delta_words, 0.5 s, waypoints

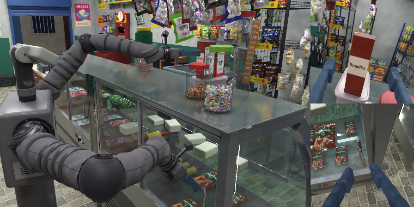R 143 604 909, 57 74 35, 52 0 -85, 34. L 177 164 1423, 78 5 62, 62 -3 -78, 104. Camera 1596, 0 30 96, 100 0 0

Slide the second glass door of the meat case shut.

done
